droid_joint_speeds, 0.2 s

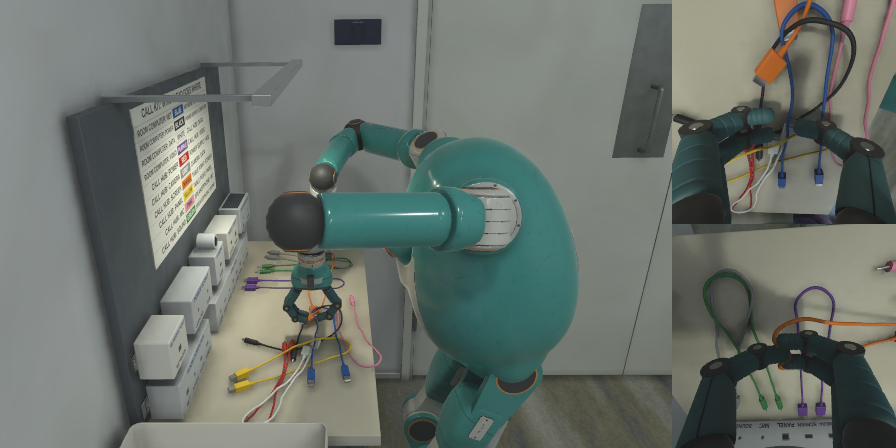R joints 75 77 -68 135 82 -81 -14, 332 -224 58, 0 0 -100, 0 100 0, 0, tips 0 -3 125, 12 1 127, -12 3 127. L joints 105 47 -97 122 86 -67 96, 352 66 42, 1 0 -100, -100 0 -1, 18, tips 0 18 129, 12 -17 130, -12 -17 130. Torso joints 460. Base. Camera 284 1058 682, 1 -93 -38, -100 -1 -1

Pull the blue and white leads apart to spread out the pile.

[0.00, 0.00, 0.00, 0.00, 0.00, 0.00, 0.00, 1.00, 0.000, 0.000, 0.000, 0.000, 0.000, 0.000, 0.000, 0.000, 0.000, -0.12, -0.14, -0.13, -0.02, -0.25, 0.12, -0.09, 0.85, 0.000, 0.000, 0.000, 0.000, 0.000, 0.000, 0.000, 0.000, 0.000, -0.001, 0.000, 0.000, 0.00]
